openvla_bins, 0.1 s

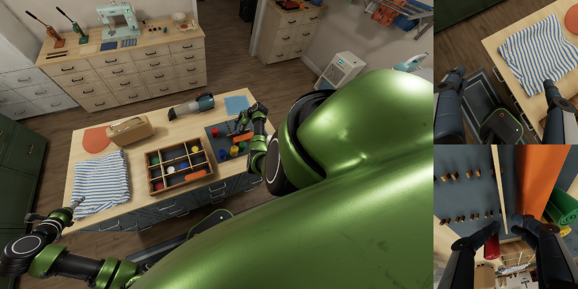R 136 -95 1039, -35 66 67, 33 75 -57, 17, tips 0 -18 145, 12 18 147, -12 16 147. L -603 299 621, -48 29 82, 29 -84 47, 126, tips 0 75 145, 12 -74 147, -12 -74 147. Base. Head -34 60. Camera 933, 0 -49 -87

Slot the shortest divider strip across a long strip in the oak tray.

128 130 132 128 128 128 16 128 129 128 128 128 128 128 127 128 128 128 128 128 128 128 255 128 128 128 128 128 128 128 128 128 128 128 128 128 128
